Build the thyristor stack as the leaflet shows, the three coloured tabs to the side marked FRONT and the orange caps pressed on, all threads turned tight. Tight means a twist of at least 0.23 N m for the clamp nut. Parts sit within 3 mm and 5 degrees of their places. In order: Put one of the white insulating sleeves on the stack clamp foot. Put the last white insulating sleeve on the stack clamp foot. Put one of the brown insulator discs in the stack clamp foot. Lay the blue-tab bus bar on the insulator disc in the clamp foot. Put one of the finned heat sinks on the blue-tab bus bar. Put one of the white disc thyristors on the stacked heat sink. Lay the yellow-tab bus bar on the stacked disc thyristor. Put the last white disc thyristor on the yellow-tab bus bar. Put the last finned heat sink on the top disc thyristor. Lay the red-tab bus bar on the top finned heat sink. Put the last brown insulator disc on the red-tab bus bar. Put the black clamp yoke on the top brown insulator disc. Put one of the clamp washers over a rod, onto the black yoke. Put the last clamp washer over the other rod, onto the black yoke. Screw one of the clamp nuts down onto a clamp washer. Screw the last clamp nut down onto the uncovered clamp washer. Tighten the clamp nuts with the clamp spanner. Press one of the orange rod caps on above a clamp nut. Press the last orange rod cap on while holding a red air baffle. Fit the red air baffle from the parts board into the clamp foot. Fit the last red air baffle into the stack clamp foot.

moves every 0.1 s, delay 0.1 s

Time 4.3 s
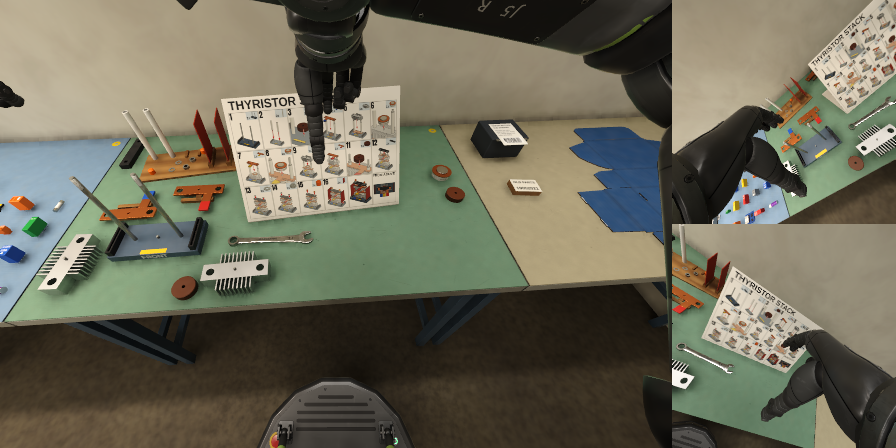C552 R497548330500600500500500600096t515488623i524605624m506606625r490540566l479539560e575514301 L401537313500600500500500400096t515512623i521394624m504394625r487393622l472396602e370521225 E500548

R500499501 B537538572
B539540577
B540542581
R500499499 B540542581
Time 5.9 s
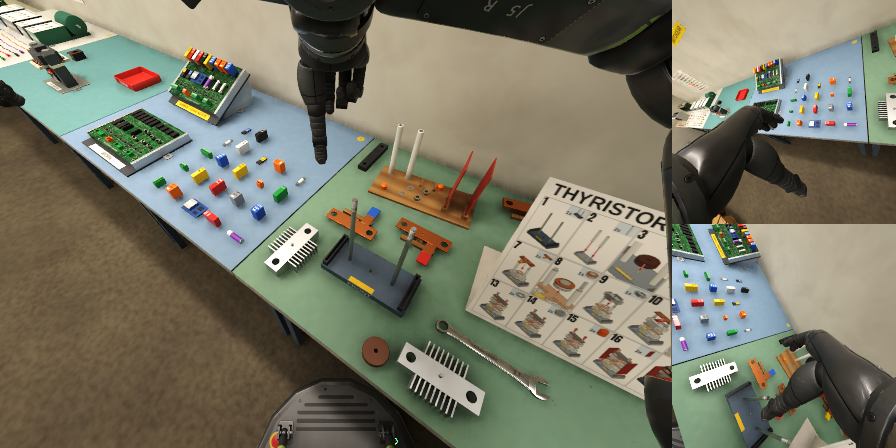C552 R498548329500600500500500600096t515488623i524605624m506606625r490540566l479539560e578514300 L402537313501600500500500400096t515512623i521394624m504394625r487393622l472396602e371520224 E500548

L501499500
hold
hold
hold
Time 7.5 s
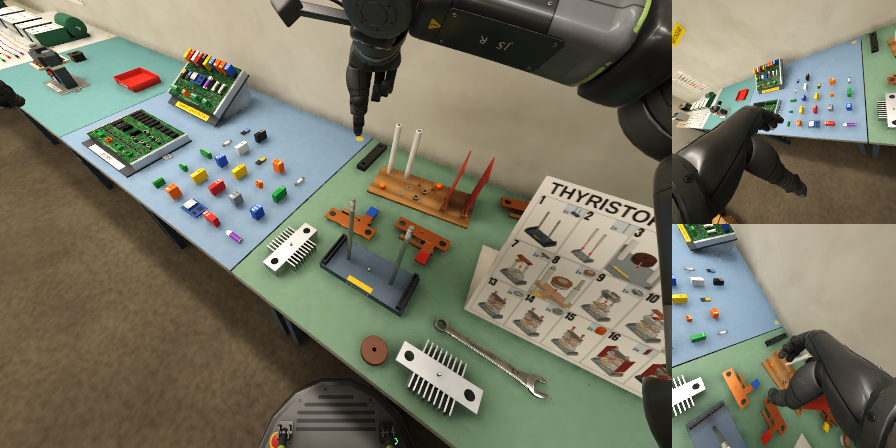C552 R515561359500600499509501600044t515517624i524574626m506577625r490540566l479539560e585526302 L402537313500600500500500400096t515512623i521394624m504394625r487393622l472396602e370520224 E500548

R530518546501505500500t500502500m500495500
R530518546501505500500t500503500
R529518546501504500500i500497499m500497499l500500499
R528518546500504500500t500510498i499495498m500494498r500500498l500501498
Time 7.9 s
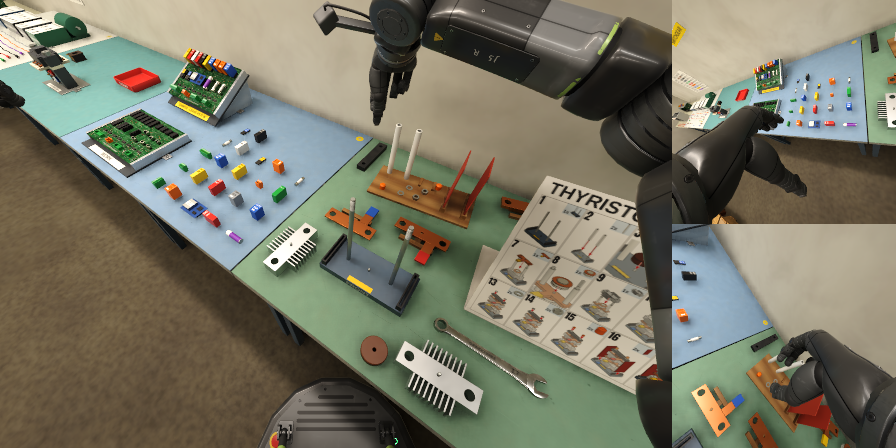C552 R527568377500600499515501599034t515522624i524570626m506571625r490540566l479539560e585531304 L402537313500600500500500400096t515512623i521394624m504394625r487393622l472396602e370520224 E500548

R528518546501504500500t500501500i500499500m500499500r500501500l500501500
R529518546501504500500i500502501m500501501
R528518544501504500500r500500501
R525518540501504501500
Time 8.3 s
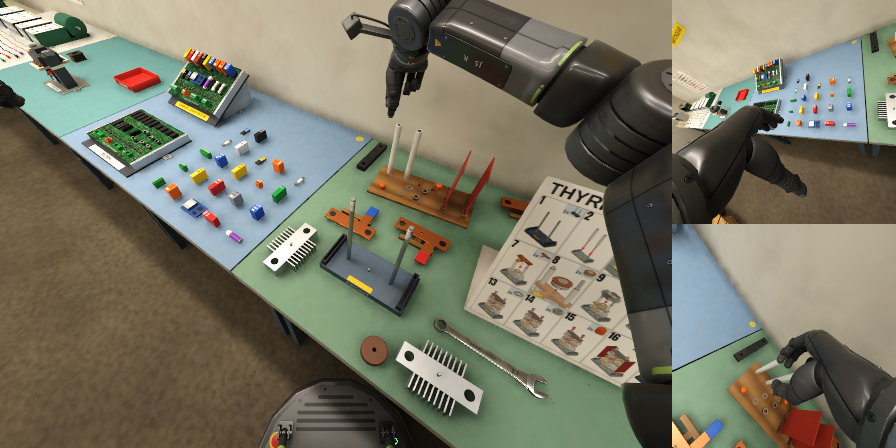C552 R537575395500600499520501598030t515524624i524569626m506569625r490541566l478540560e577536307 L402537313500600500500500400096t515512623i521394624m504394625r487393622l472396602e370520224 E500548

R518520530501503501500
R512520519501502500500
R505518508
R502512503
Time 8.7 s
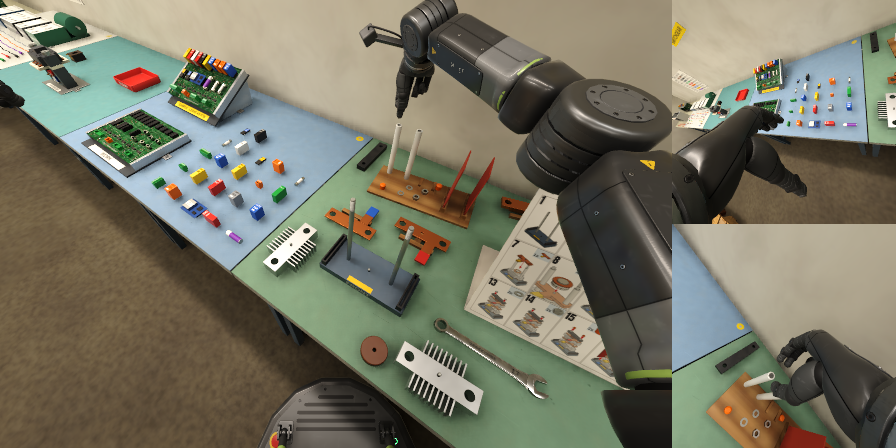C552 R544583405500600499523501597031t515523624i524570626m506570625r490540566l478540560e570540309 L402537313500600500500500400096t515512623i521394624m504394625r487393622l472396602e370520224 E500548

R501507500
hold
hold
hold
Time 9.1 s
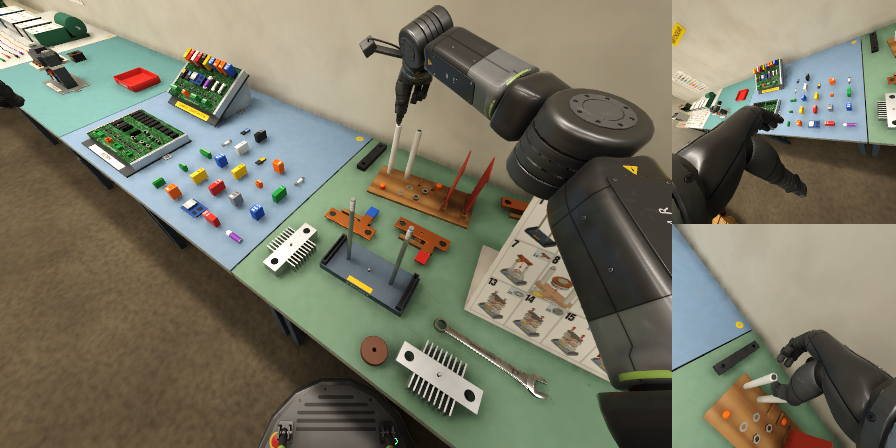C552 R544586406500600500523500597031t515523624i524570626m506570625r490540566l478540560e569542309 L402537313500600500500500400096t515512623i521394624m504394625r487393622l472396602e370520224 E500548

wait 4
R501498498
R501497498
R502497498
hold
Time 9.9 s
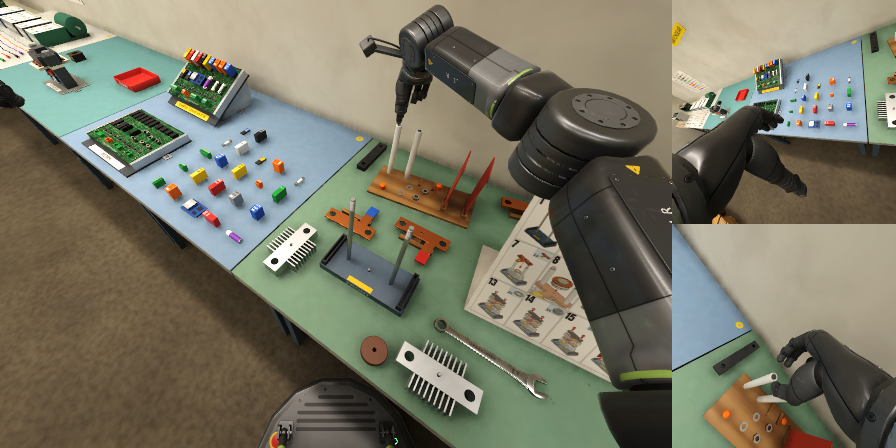C552 R544586406500600500523500597031t515523624i524570626m506570625r490540566l478540560e569542309 L402537313500600500500500400096t515512623i521394624m504394625r487393622l472396602e370520224 E500548

hold
hold
R501509498
R502518497
R503524497500500501500 L501499499
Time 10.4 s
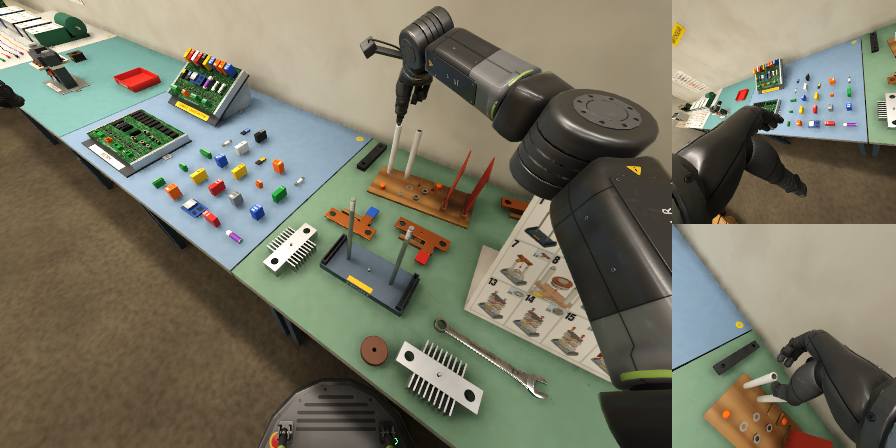C552 R544588406500600500523500597031t515523624i524570626m506570625r490540566l478540560e570542309 L402537313500600500500500400096t515512623i521394624m504394625r487393622l472396602e370520224 E500548

R503522498
R502518499
R500513499
hold
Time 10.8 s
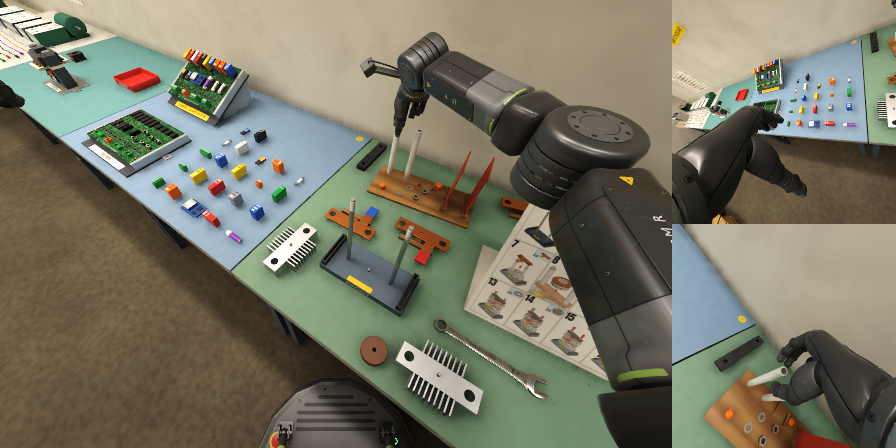C552 R545596405499600500523500597031t515523624i524570626m506570625r490540566l478540560e572546309 L402537313500600500500500400096t515512623i521394624m504394625r487393622l472396602e370520224 E500548

R500501499
hold
Rt500506500i500494500m500495500
hold
Ri500493500m500495500
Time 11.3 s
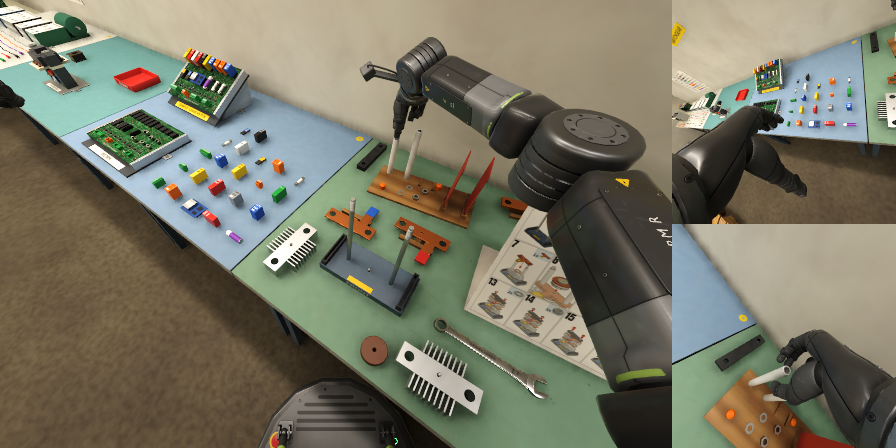C552 R545597405499600500523500597027t515526624i524568626m506568626r490540566l478540560e572547309 L402537313500600500500500400096t515512623i521394624m504394625r487393622l472396602e370520224 E500548

Rt500505500i500493500m500495500
Rt500504500i500494500m500495500
Rt500504500i500493500m500495500
Rt500504500i500493500m500494500
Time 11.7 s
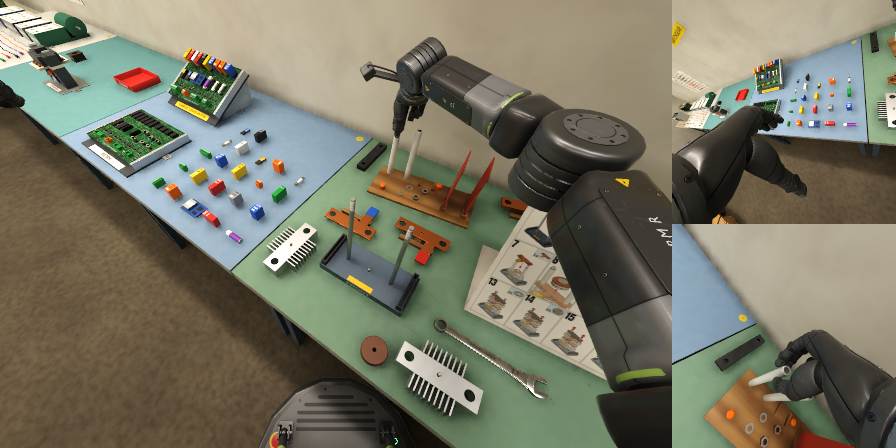C552 R545597405499600500523500597014t515532624i524560626m506562626r490540566l478540560e572547309 L402537313500600500500500400096t515512623i521394624m504394625r487393622l472396602e370520224 E500548

Rt500504500i500493500m500495500
Rt500500499i500498499m500494500
Rt500507498i499496498m500497498r500500499l501499499
Rt501514496i498494497m500495497r500500497l500500498
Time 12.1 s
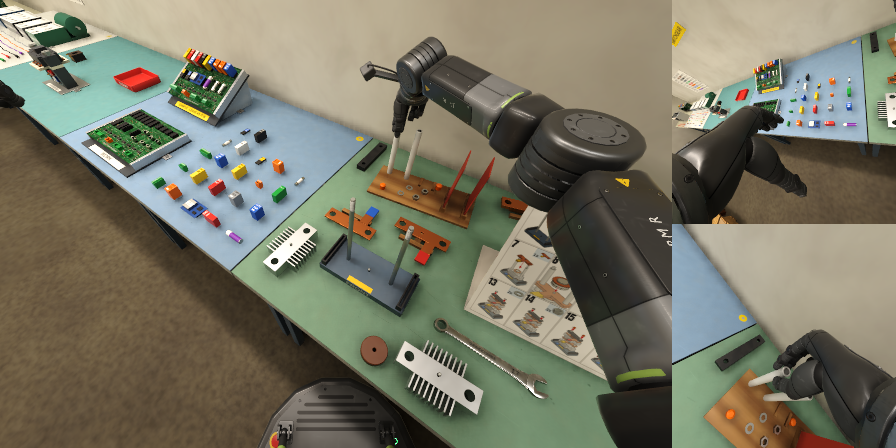C552 R545597406499600500523500597009t515532625i524555626m506557626r490540566l479540560e572547309 L402537313500600500500500400096t515512623i521394624m504394625r487393622l472396602e370520224 E500548

Rt502518494i498493497m500495496l501500497
Rt501513496i499495498m500495497r500500497
R501499498i499494498m500494497r500500497l501501498
R501495498i499493498m500493497r500500497l501500498
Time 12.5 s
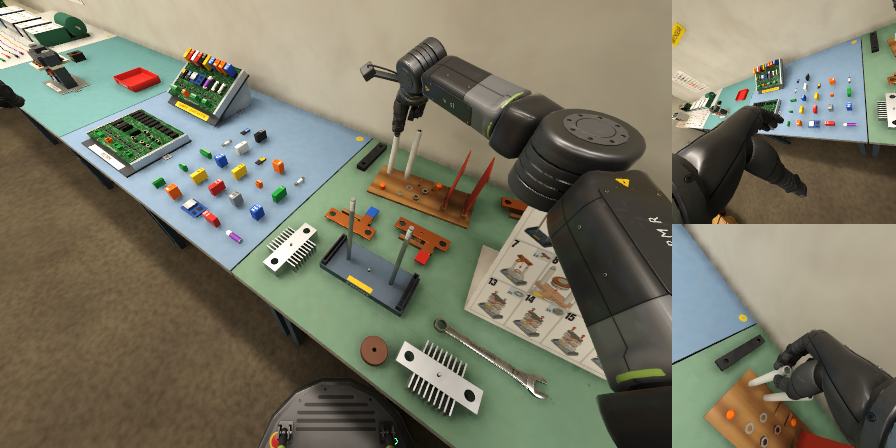C552 R545597405499600500523500597006t515535624i524555625m506558625r490540563l479540557e572547309 L402537313500600500500500400096t515512623i521394624m504394625r487393622l472396602e370520224 E500548

R502489499i498493498r500500497l500500498
R501482499
R501479499r500500497l500500498
R501476499
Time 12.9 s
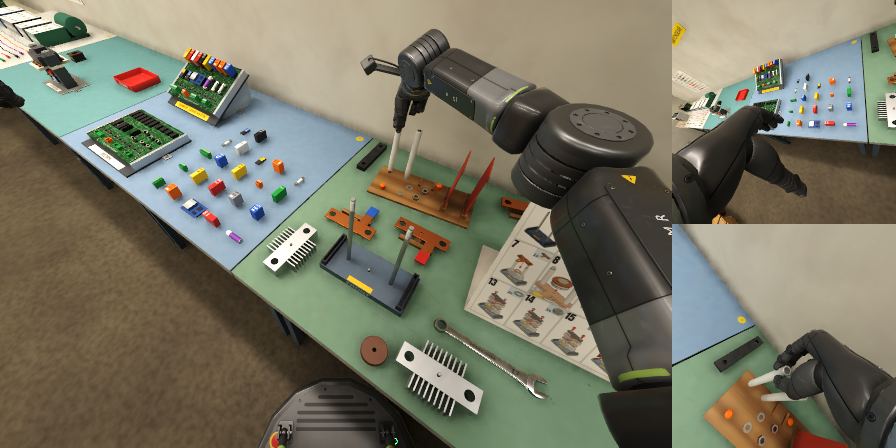C552 R545592405499600500523500597006t515534624i524554626m507558625r490540560l479540554e572545309 L402537313500600500500500400096t515512623i521394624m504394625r487393622l472396602e370520224 E500548

R501472499
R501473499r500501498l500501498
R501479498
R501487499
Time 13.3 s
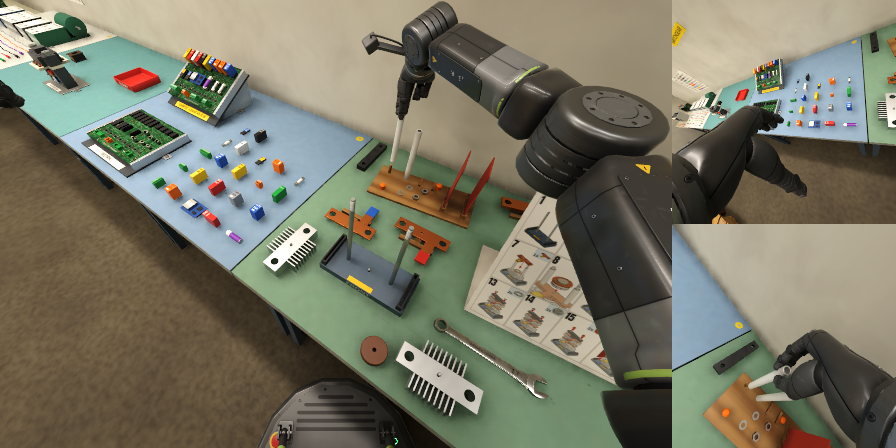C552 R545584405499600500523500597006t515535624i524554626m507558625r490540558l479540552e571541309 L402537313500600500500500400096t515512623i521394624m504394625r487393622l472396602e370520224 E500548

Rt502512497r499501499l500501499
hold
hold
Rt502512496r500502499
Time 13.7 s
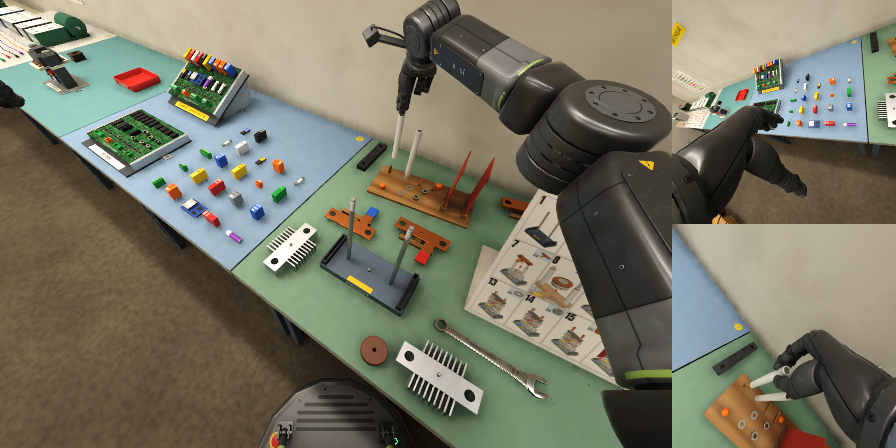C552 R545582405499600500523500597006t515534624i524554626m507558625r490541556l478542551e571540309 L402537313500600500500500400096t515512623i521394624m504394625r487393622l472396602e370520224 E500548

hold
hold
hold
R498494491
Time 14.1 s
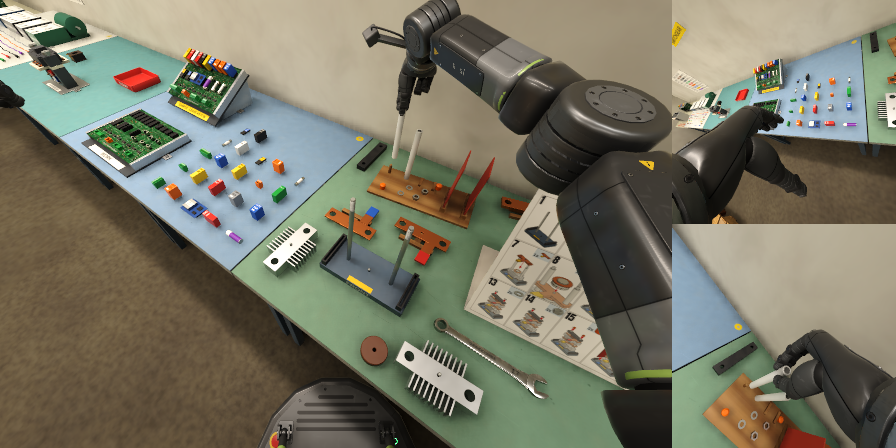C552 R545582405499600500523500597006t515534624i524554626m507558625r490543556l478542551e571540309 L402537313500600500500500400096t515512623i521394624m504394625r487393622l472396602e370520224 E500548

R494488481500499500500
R488481469501498500500
R485477460
R482474454500498501500t502514496m499492497
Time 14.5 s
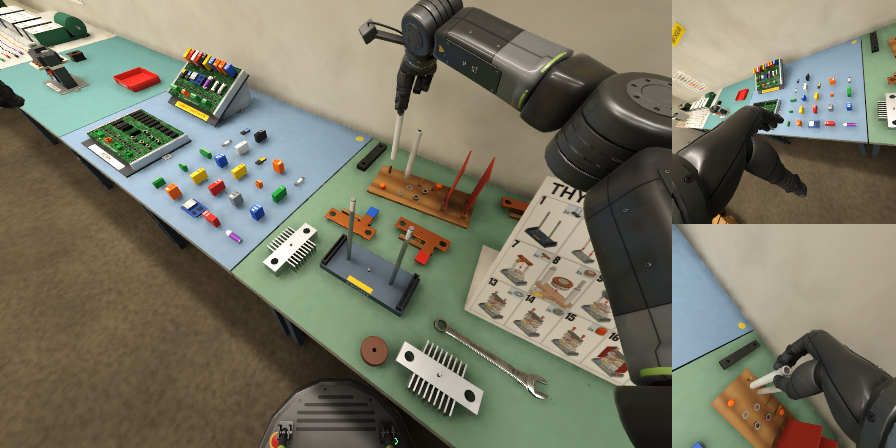C552 R541578398500600501522500598006t515534624i524554626m507558625r490543556l478542551e577537307 L402537313500600500500500400096t515512623i521394624m504394625r487393622l472396602e370520224 E500548

R481472452499497501500t503516495i498492497m499491496
R480472452499497501500t503517494
R479471452499497501500
R480471452499497500500
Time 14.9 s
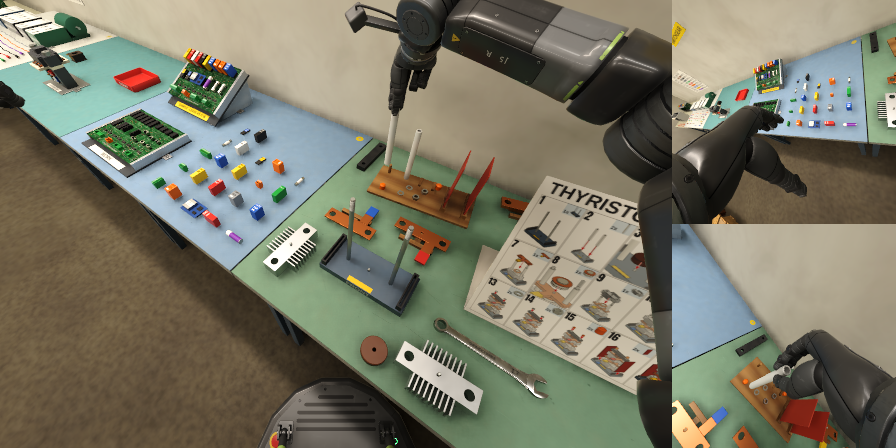C552 R533566378499600501519499598005t516535624i524554626m506558625r490543556l478542551e589530302 L401537313500600500500500400096t515512623i521394624m504394625r487393622l472396602e370520224 E500548

R480471452499497500500
R480472452500497501500
R480472452500497501500
R480472451499497501500
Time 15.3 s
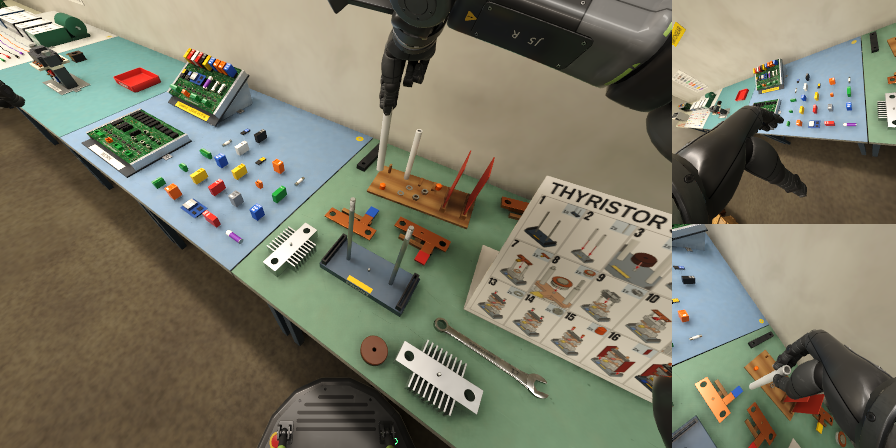C552 R526557363498600501515499599005t516535624i524554626m506558625r490543556l478542551e592525300 L402537313500600500500500400096t515512623i521394624m504394625r487393622l472396602e370520224 E500548

R480471451499497500500
R480471452499497500500
R480471453
R480472454499498501500
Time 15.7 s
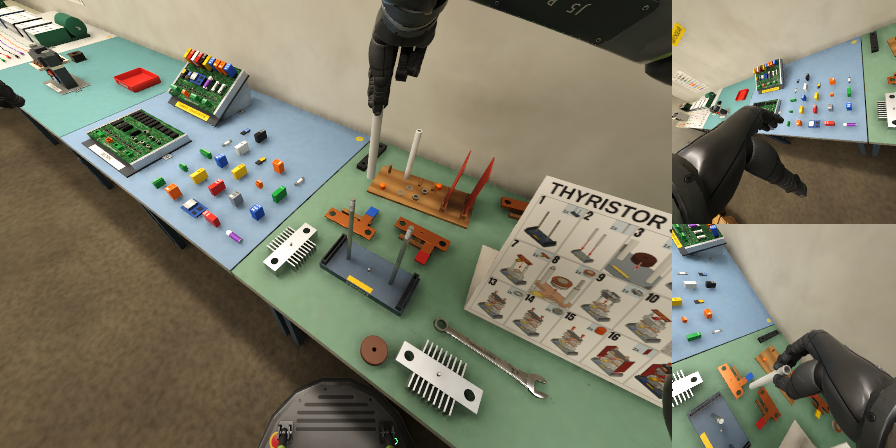C552 R517545342498600501511499599005t516535624i524554626m506558625r490543556l478542551e590516297 L402537313500600500500500400096t515512623i521394624m504394625r487393622l472396602e370520224 E500548

R482476457499497501500
R485483462e492480493
R489491471500498500500t501516495e494480491
R494500482e497486493
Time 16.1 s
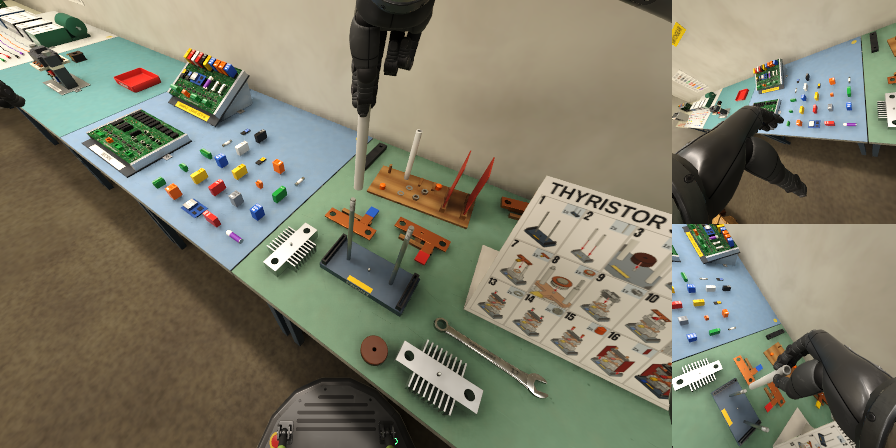C552 R511539328497600501509500600005t516535624i524554626m506558625r490543556l478542551e588509294 L402537313500600500500500400096t515512623i521394624m504394625r487393622l472396602e370520224 E500548

R497506492
R500506498
R501503500t501511496i499494498m500493497
hold
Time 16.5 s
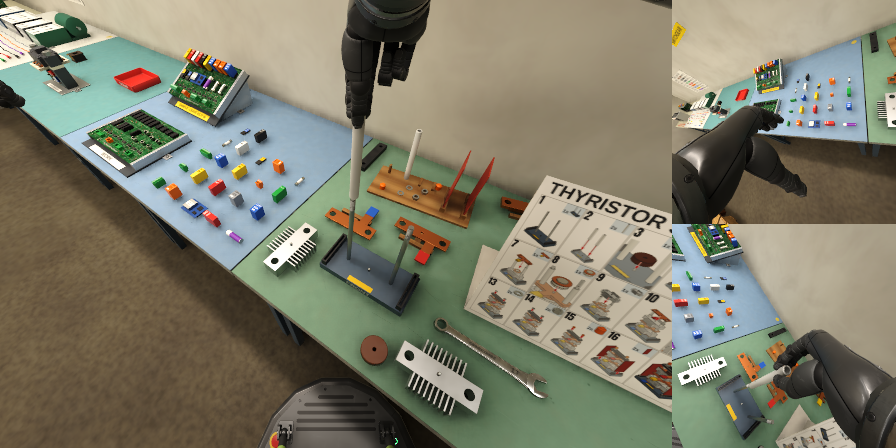C552 R510541326497600501508500600006t515535624i524554626m506558625r490543556l478542551e587507294 L402537313500600500500500400096t515512623i521394624m504394625r487393622l472396602e370520224 E500548

hold
hold
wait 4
R501500501
hold
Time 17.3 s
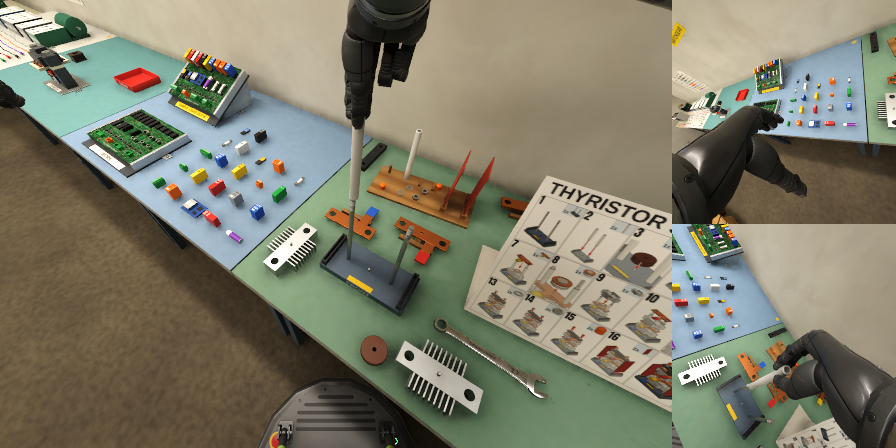C552 R510541326497600501508500600006t515535624i525554626m506558625r490543556l478542551e587508294 L402537313500600500500500400096t515512623i521394624m504394625r487393622l472396602e370520224 E500548

hold
hold
R502503499501500501500
R502507499503500501500
R502510499
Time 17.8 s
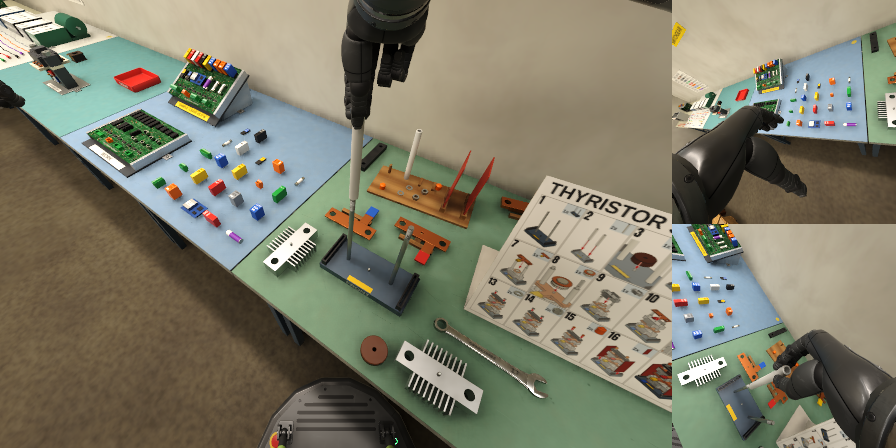C552 R510542326497600501508499600006t515535624i525554626m506558625r490543556l478542551e588508294 L402537313500600500500500400096t515512623i521394624m504394625r487393622l472396602e370520224 E500548

R502508500
R501505500
hold
R501500500
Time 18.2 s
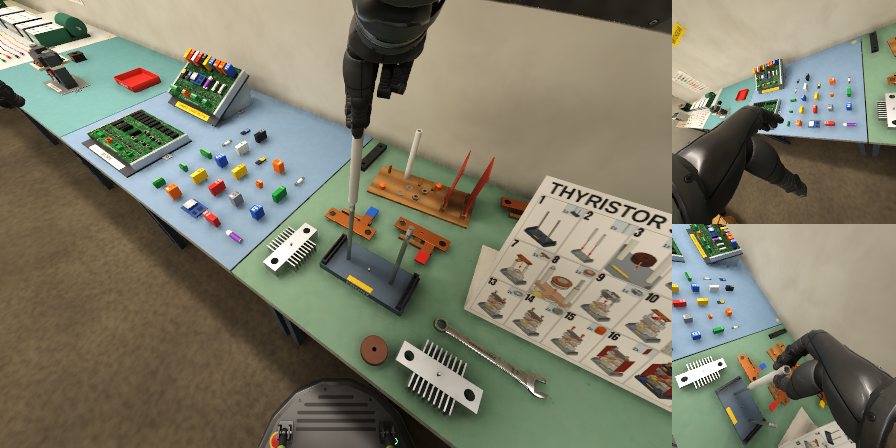C552 R510545326497600503508497600006t515535624i525554626m506558625r490543556l478542551e588509294 L402537313500600500500500400096t515512623i521394624m504394625r487393622l472396602e370520224 E500548

hold
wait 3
R501508499
R501519499
R502532499
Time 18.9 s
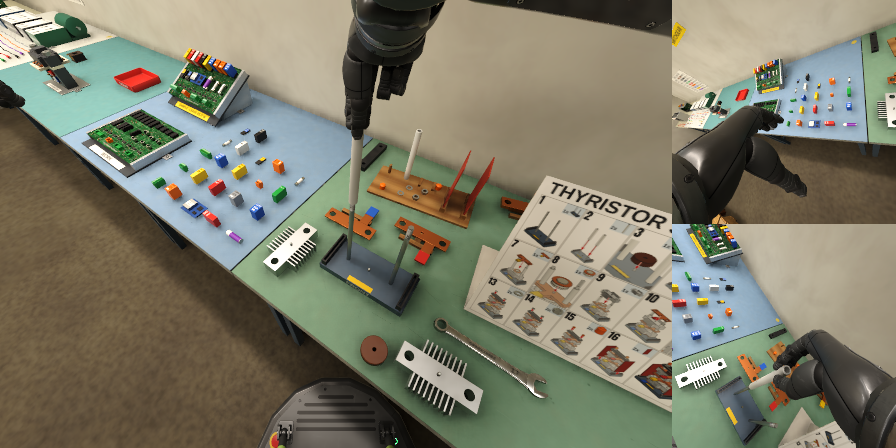C552 R510547326497600503508497600006t515535624i525554626m506558625r490543556l478542551e589511295 L402537313500600500500500400096t515512623i521394624m504394625r487393622l472396602e370520224 E500548

R502541500
R501547500
R501550500
R500551499
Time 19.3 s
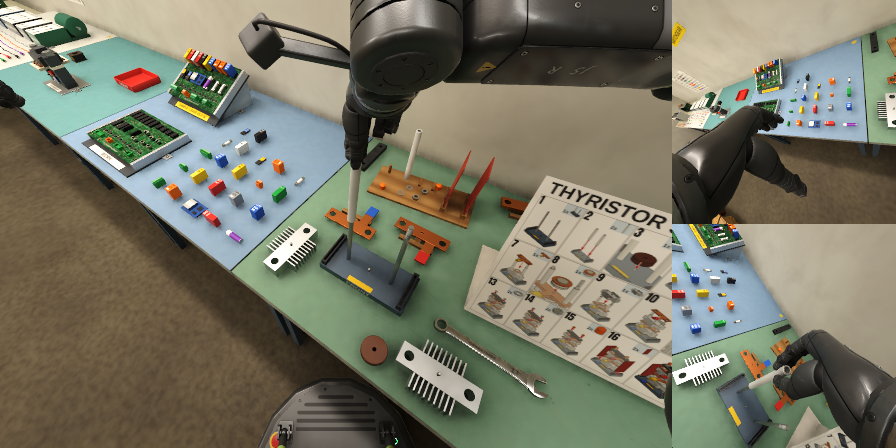C552 R510562326497600503508497600006t515535624i525554626m506558625r490543556l478542551e590519298 L402537313500600500500500400096t515512623i521394624m504394625r487393622l472396602e370520224 E500548

R501552499
R501549499
R501547499
R501538499
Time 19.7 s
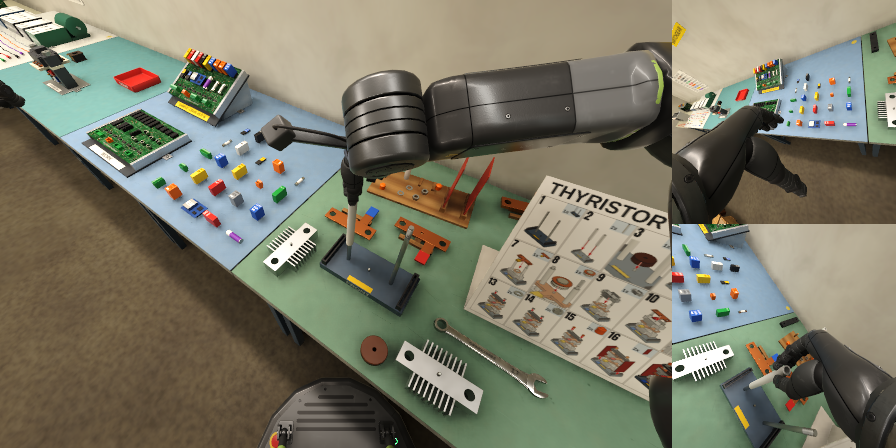C552 R510580326497600503508497600006t515535624i525554626m506558625r490543556l478542551e589526301 L402537313500600500500500400096t515512623i521394624m504394625r487393622l472396602e370520224 E500548

R501529499
R501519500
R501513500e498505502
R501506500e499501501
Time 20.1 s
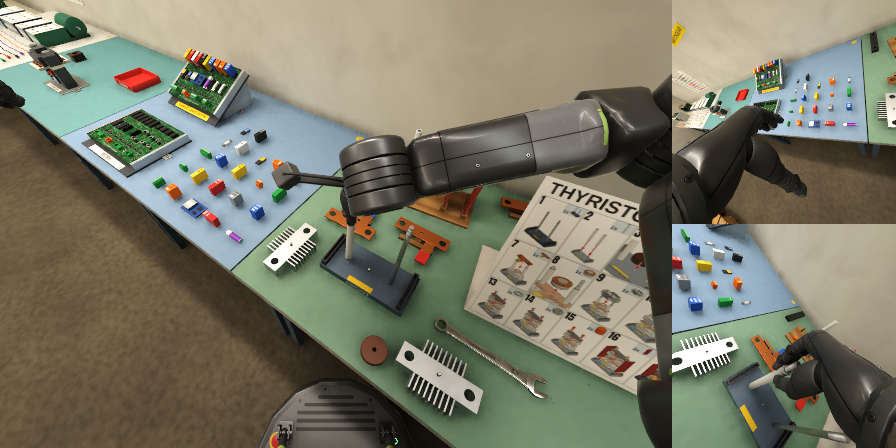C552 R510592326497600503508497600006t515535624i525554626m506558625r490543556l478542551e589533303 L402537313500600500500500400096t515512623i521394624m504394625r487393622l472396602e370520224 E500548

Re500498500
hold
hold
hold
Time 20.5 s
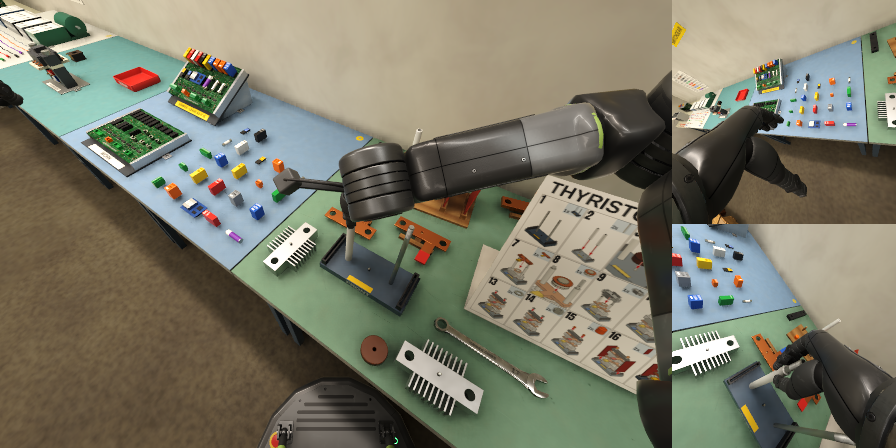C552 R510594326497600503508497600006t515535624i525554626m506558625r490543556l478542551e588533303 L402537313500600500500500400096t515512623i521394624m504394625r487393622l472396602e370520224 E500548

Rt501506499i499497499m500497499
Rt500499500i500500501m500499500
Ri500501500m500501500
Rt500499500i500502500m500502500
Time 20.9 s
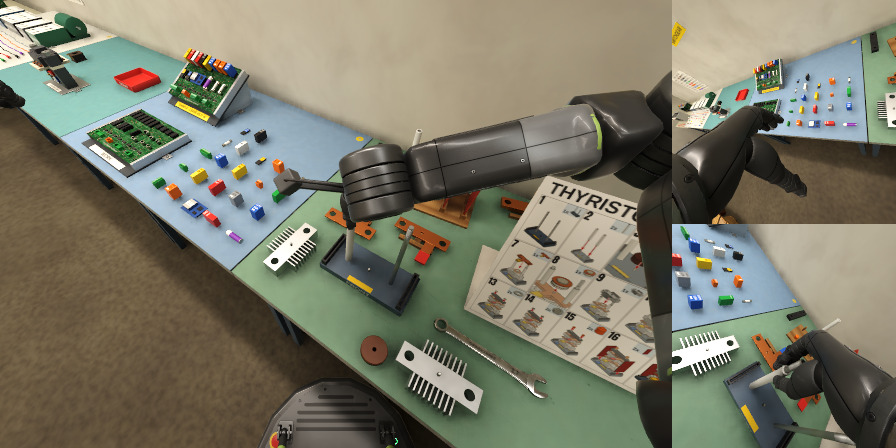C552 R510594326497600503508497600008t515533625i525555627m506558626r490543556l478542551e588533303 L402537313500600500500500400096t515512623i521394624m504394625r487393622l472396602e370520224 E500548

Rt500499500i500505500m500503500
Rt500498500i499500498m500503500
Rt500492500i501513499m500508500r500499504l501498502
Rt500490499i501517497m500508499l501497503
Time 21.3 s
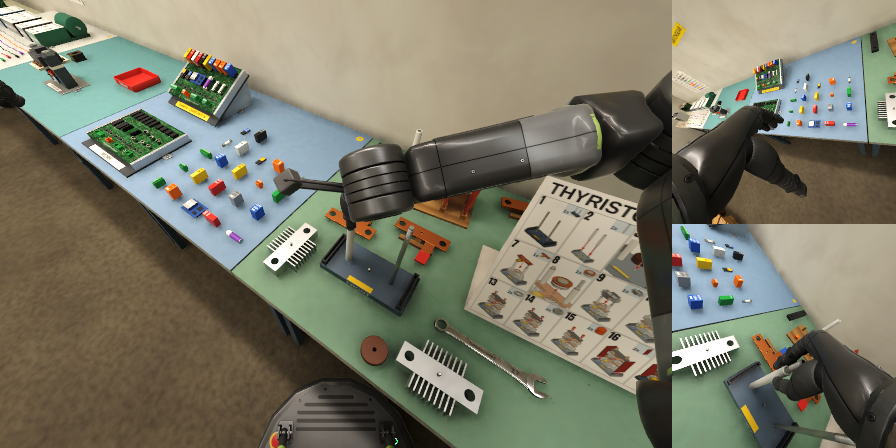C552 R510594326497600503508497600014t515530625i524556626m506563626r490543556l478541551e588533303 L402537313500600500500500400096t515512623i521394624m504394625r487393622l472396602e370520224 E500548

Rt500494500i500519497r500498507l500498505
Ri499507499m500503500
Ri499500501r500500504l500500502
Rr500500502l501500502
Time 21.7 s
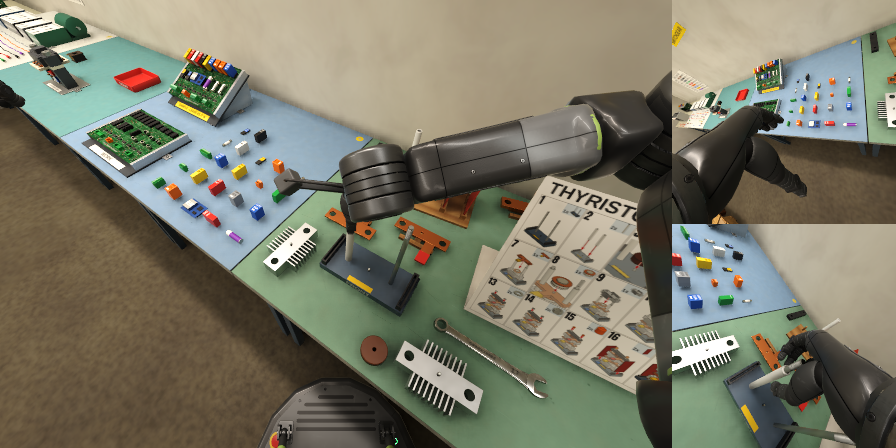C552 R510594326497600503508497600032t515524624i524572625m506569625r490541563l478539556e588533303 L402537313500600500500500400096t515512623i521394624m504394625r487393622l472396602e370520224 E500548

R501494499i499497501r500500502
R501485499r500500502
R501473500i500499500r500500502l500500502
R501463500
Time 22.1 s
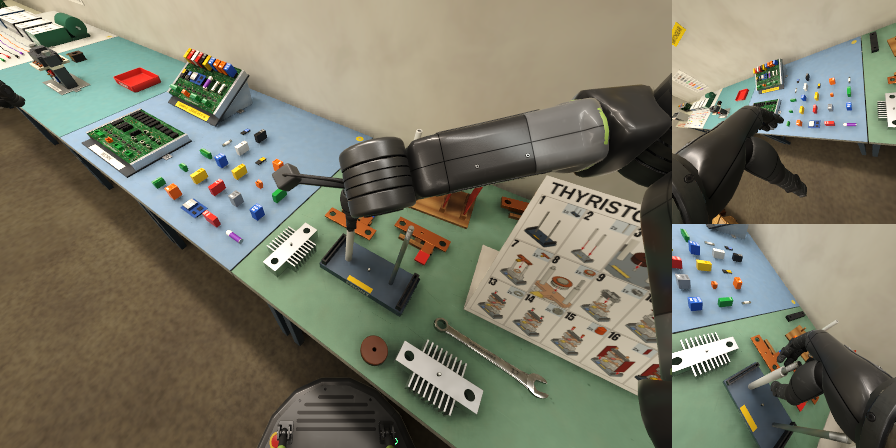C552 R510591326497600503508497600030t515524625i523569626m506569625r490541565l479539558e589532303 L402537313500600500500500400096t515512623i521394624m504394625r487393622l472396602e370520224 E500548

R501460500r500499501
R501464499
R501472499
R501480500
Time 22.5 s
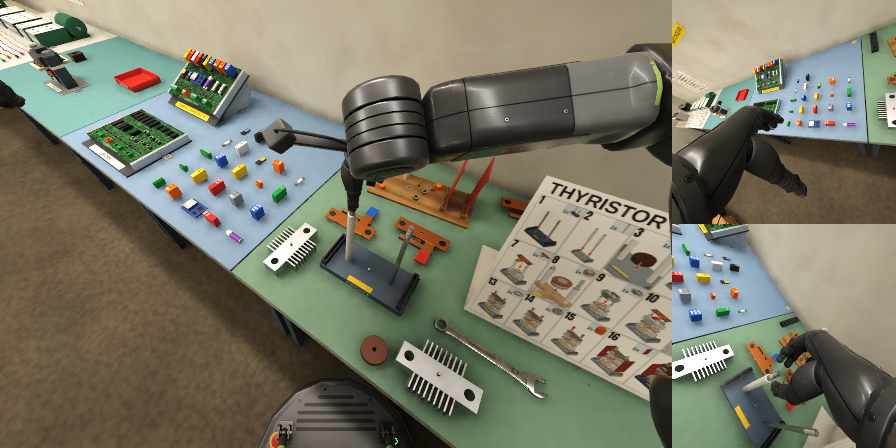C552 R510577326497600503508497600030t515524625i524569625m506569625r490540566l479539559e589525301 L402537313500600500500500400096t515512623i521394624m504394625r487393622l472396602e370520224 E500548

R501488500
R501495500
hold
hold
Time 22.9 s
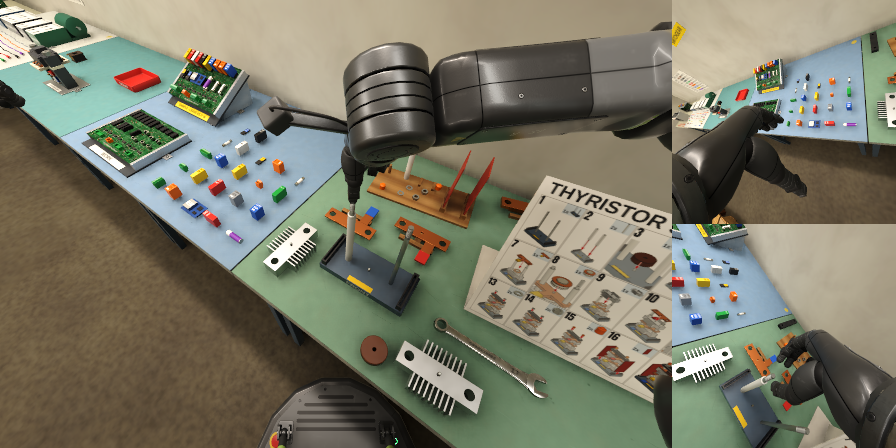C552 R510573326497600503508497600030t515524625i524569625m506569625r490540566l479539559e590522300 L402537313500600500500500400096t515512623i521394624m504394625r487393622l472396602e370520224 E500548

R505492505t500499500i500501500m500501500
R510487513500502500500
R518490527500505500500
R526499539500507500500
R531505547499507500500
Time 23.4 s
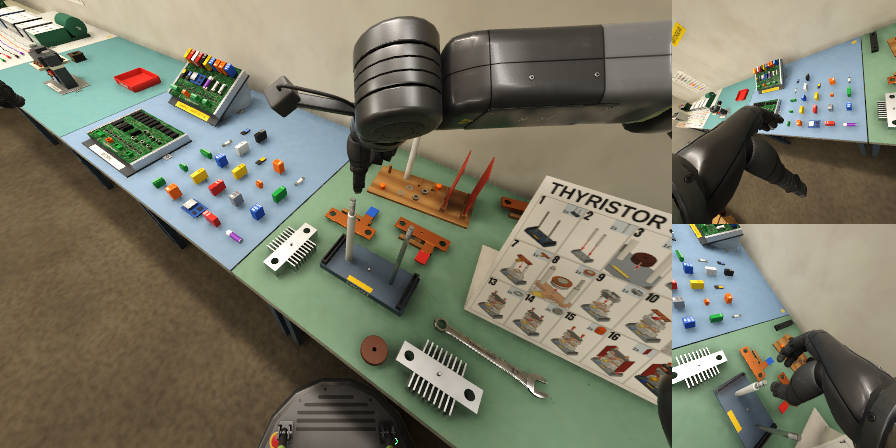C552 R514570333497600503512497599032t515523625i524570625m506570626r490540566l479539559e593523299 L402537313500600500500500400096t515512623i521394624m504394625r487393622l472396602e370520225 E500548

R534507551499508500500
R533508551499508499500
R533507551500509499500
R533507550500509499500
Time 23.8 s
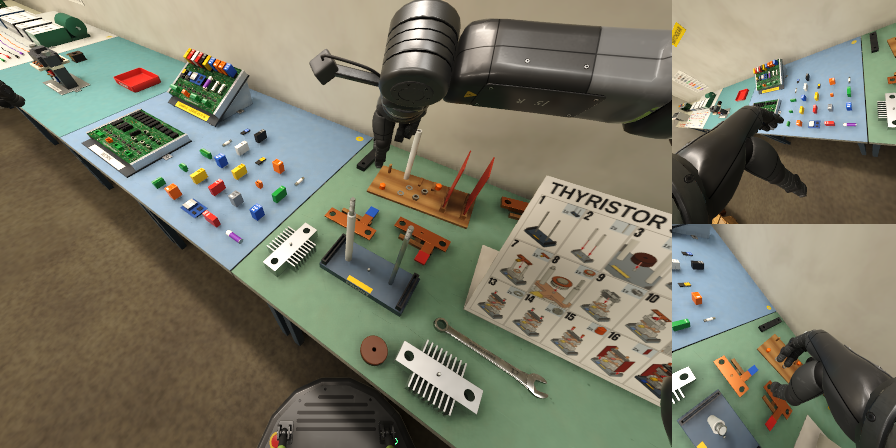C552 R525572349497600502521499598032t515523625i524570625m506570626r490540566l479539559e596526298 L402537313500600500500500400096t515512623i521394624m504394625r487393622l472396602e370520224 E500548

R533507550500509500500
R533508551500508500500
R533508550500508500500
R533507550500508499500
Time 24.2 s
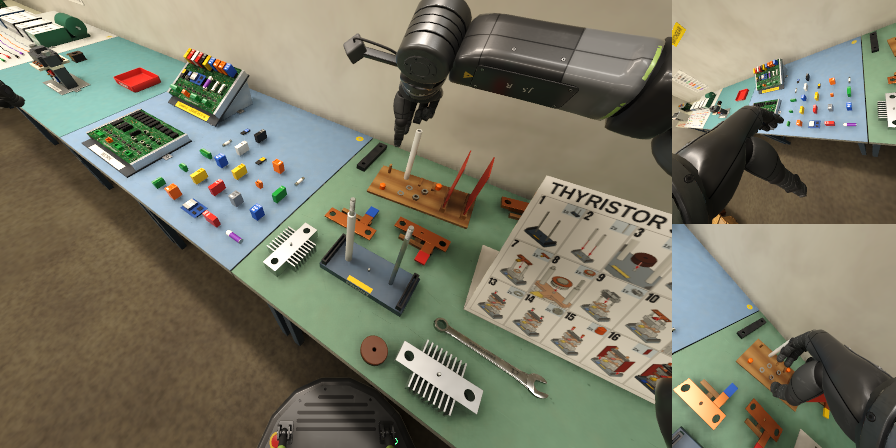C552 R537575369498600501532500595032t515523625i524570625m506570626r490540566l479539559e596530299 L401537313500600500500500400096t515512623i521394624m504394625r487393622l472396602e370521224 E500548

R533507550500508499500
R532507550501508499500
R530508547501508500500
R523513535501506500500
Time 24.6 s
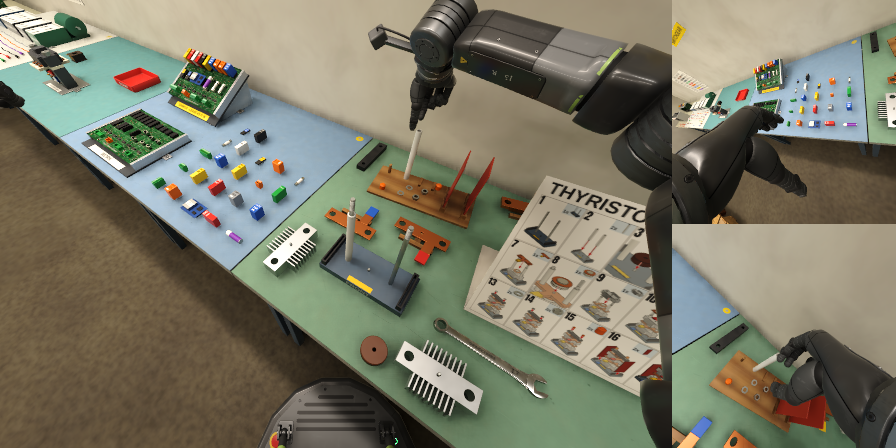C552 R551579390500600500543500590032t515523625i524570625m506570626r490540566l479539559e587534304 L401537313500600500500500400096t515512623i521394624m504394625r487393622l472396602e370521224 E500548

R516517524500504500500
R508517512
R503513504501501500500
R500507500
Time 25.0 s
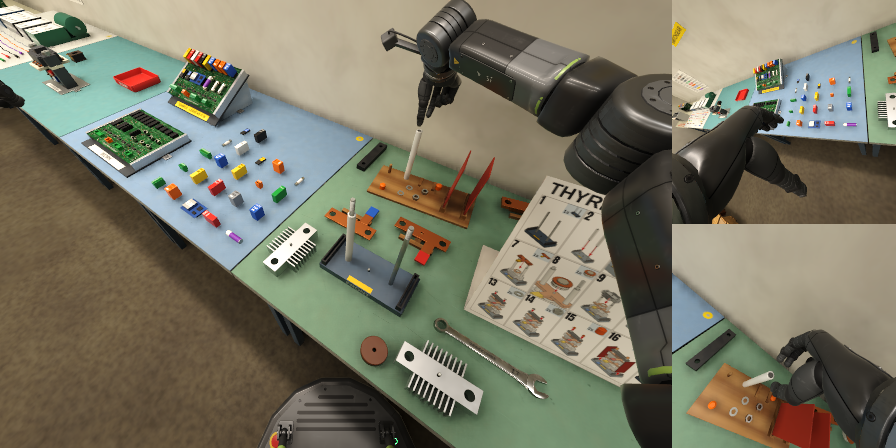C552 R557585399500600499547501588032t515523625i524570625m506570626r490540566l479539559e582538306 L402537313500600500500500400096t515512623i521394624m504394625r487393622l472396602e370520224 E500548

R501502499
hold
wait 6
R501498498
hold
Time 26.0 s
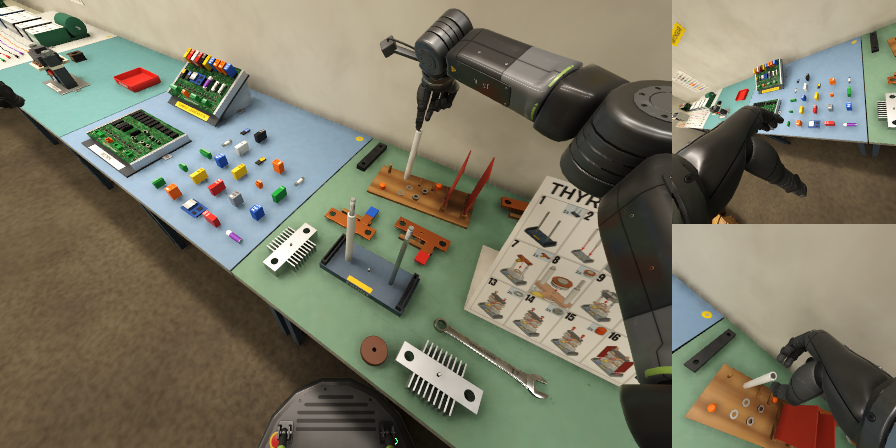C552 R557586399500600500547500588032t515523625i524570625m506570626r490540566l479539559e582539306 L402537313500600500500500400096t515512623i521394624m504394625r487393622l472396602e370520224 E500548

hold
hold
R500508499
R500517498500501500500
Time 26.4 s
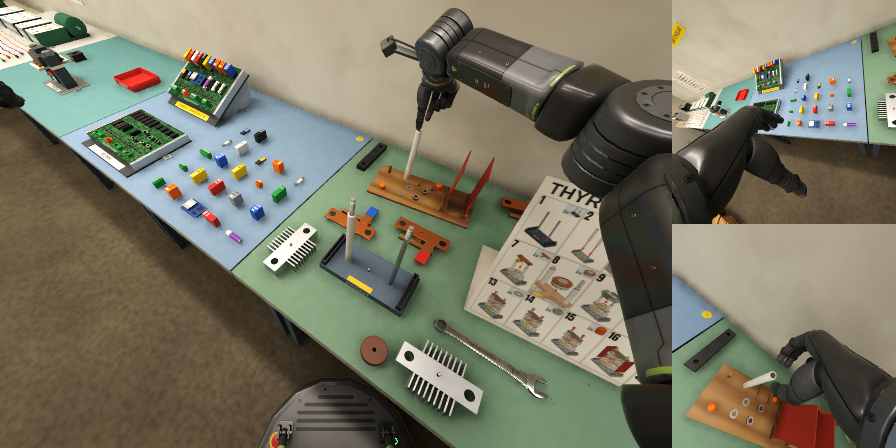C552 R557587399500600500547500588032t515523625i524570625m506570626r490540566l479539559e582539306 L402537313500600500500500400096t515512623i521394624m504394625r487393622l472396602e370520224 E500548

R500524498
R501521499
R501516499
R501512499
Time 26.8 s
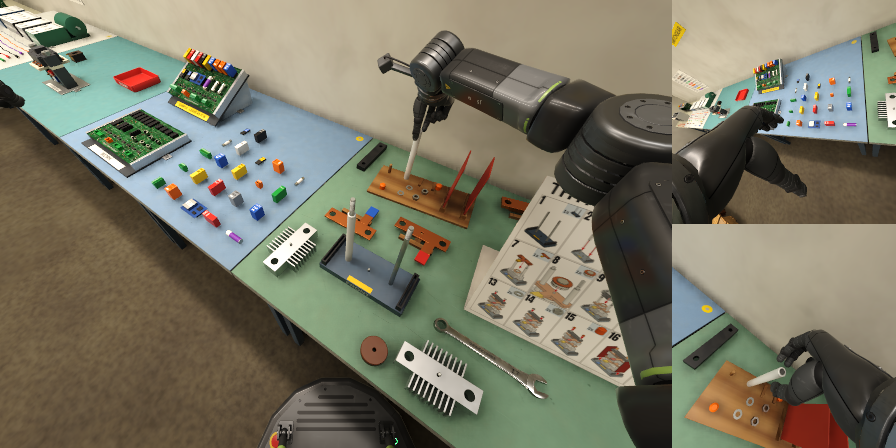C552 R556594399500600500548500588032t515523625i524570625m506570626r490540566l479539559e582542306 L402537313500600500500500400096t515512623i521394624m504394625r487393622l472396602e370520224 E500548

R501506499
R501502499
hold
Rt500506500i500495500m500495500
hold
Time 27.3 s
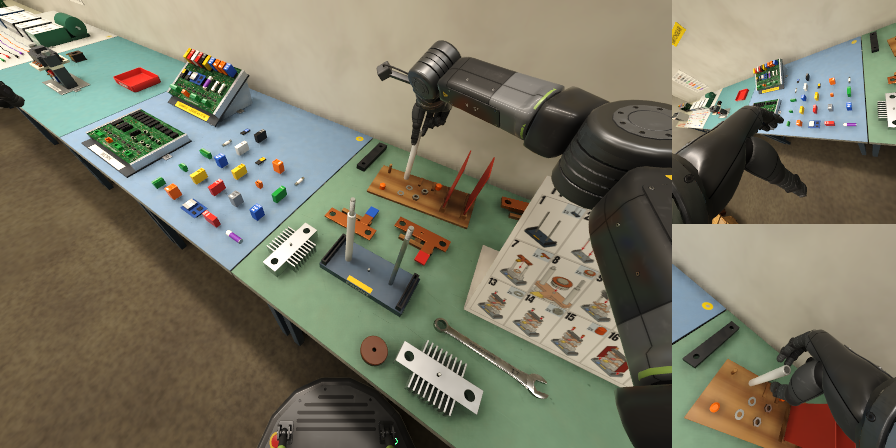C552 R556597399500600500548500588032t515523625i524570625m506570626r490540566l479539559e582544306 L401537313500600500500500400096t515512623i521394624m504394625r487393622l472396602e370520224 E500548

Ri500495500m500494500
Rt500505500i500494500m500494500
Rt500505500i500495500m500494500
Ri500494500m500494500
